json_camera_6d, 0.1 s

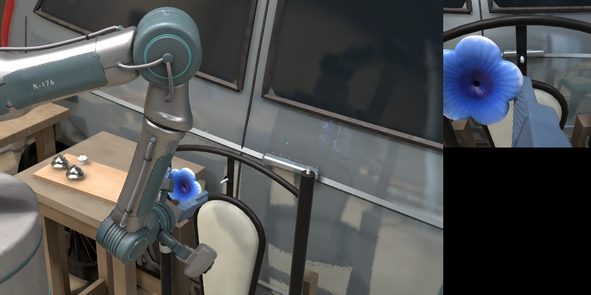R -47 108 1354, 54 -24 81, 75 56 -34, 83. Base. Camera 1623, 3 -89 -46
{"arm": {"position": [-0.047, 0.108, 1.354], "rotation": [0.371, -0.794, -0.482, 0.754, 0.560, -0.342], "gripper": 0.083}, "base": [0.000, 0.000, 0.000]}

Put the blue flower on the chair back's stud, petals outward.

{"arm": {"position": [-0.019, 0.109, 1.353], "rotation": [0.372, -0.794, -0.481, 0.754, 0.561, -0.343], "gripper": 0.078}, "base": [0.000, 0.000, 0.000]}
